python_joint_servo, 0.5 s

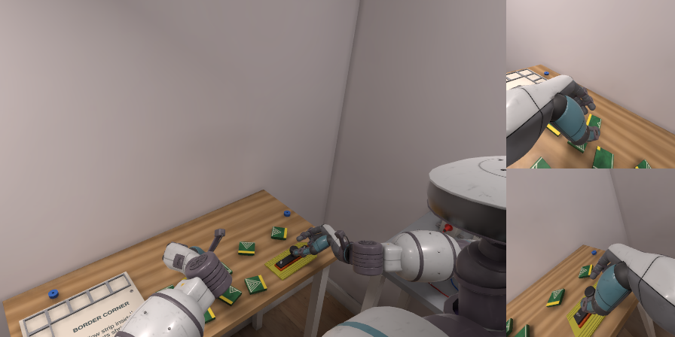R joints 50 56 -61 130 -7 -66 145, 641 -141 76, 58 60 -55, 71 -71 -3, 30, tips 21 23 153, 22 93 155, 9 54 93. L joints 60 59 -56 127 13 -70 131, 706 207 140, 55 -51 -66, -67 -74 0, 40, tips 22 -28 153, 34 -88 155, 9 -88 154. Torso joints 509. Base. Camera -48 459 911, 73 -44 -52, -50 -87 3
right.servo_j([0.870, 0.979, -1.067, 2.274, -0.119, -1.148, 2.530])
right.gripper.move(0.030)
right.move_thumb(0.021, 0.023, 0.153)
right.move_index(0.022, 0.093, 0.155)
right.move_middle(0.009, 0.054, 0.093)
left.servo_j([1.045, 1.024, -0.978, 2.209, 0.218, -1.219, 2.294])
left.gripper.move(0.040)
left.move_thumb(0.022, -0.028, 0.153)
left.move_index(0.034, -0.088, 0.155)
left.move_middle(0.009, -0.088, 0.154)
torso.move(0.509)
base.move(0.000, 0.000, 0.000)

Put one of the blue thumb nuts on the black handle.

right.servo_j([0.932, 0.981, -1.039, 2.324, -0.023, -1.209, 2.483])
right.move_thumb(0.021, 0.024, 0.153)
right.move_middle(0.009, 0.054, 0.092)
left.servo_j([1.044, 1.024, -0.979, 2.209, 0.217, -1.220, 2.294])
left.move_thumb(0.022, -0.029, 0.153)
left.move_index(0.034, -0.087, 0.154)
left.move_middle(0.009, -0.089, 0.154)
